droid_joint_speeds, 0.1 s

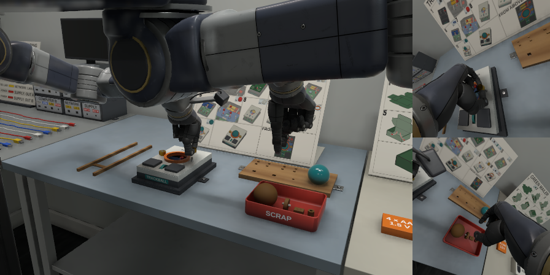R joints 97 100 -87 133 74 -57 45, 370 -294 153, 0 0 -100, 100 0 0, 12, tips 15 28 124, 15 66 126, 6 44 74, -10 40 66, -21 39 59. L joints -2 69 -85 97 34 -110 105, 425 -50 65, 0 0 -100, -95 -31 0, 5, tips 18 -32 106, 18 -60 108, 7 -44 63, -10 -42 56, -22 -42 51. Torso joints 519. Base. Camera -270 -466 382, 83 45 -32, 48 -88 0

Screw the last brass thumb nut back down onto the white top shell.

[0.00, 0.00, 0.00, 0.00, 0.00, 0.00, 0.00, 0.87, 0.000, 0.000, 0.000, 0.000, 0.000, 0.000, 0.000, 0.000, 0.000, 0.000, 0.000, 0.000, 0.000, 0.000, 0.000, 0.03, -0.04, -0.04, 0.00, -0.04, 0.03, 0.01, 1.00, 0.000, 0.000, 0.000, 0.000, 0.000, 0.000, 0.000, 0.000, 0.000, 0.000, 0.000, 0.000, 0.000, 0.000, 0.000, 0.000, 0.000, 0.000, 0.00]
